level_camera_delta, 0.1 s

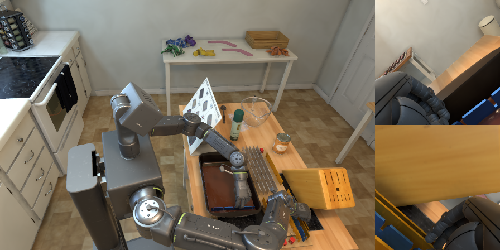R 497 921 512, 20 98 3, 97 -21 10, 5, tips 12 31 104, 20 49 105, 5 48 105, -8 34 56, -18 33 50. L 247 927 565, 0 97 -22, -9 22 97, 0, tips 13 -37 101, 19 -44 104, 5 -44 103, -9 -34 52, -18 -33 48. Base. Camera 1894, 2 64 77, 100 -3 0

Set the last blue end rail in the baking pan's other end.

R500500500500500500499t500500500i500499500m500500500r499500500l500500500 L508452511501492500500t501492497i499505499m500504499r500500498l500500498 B500500500
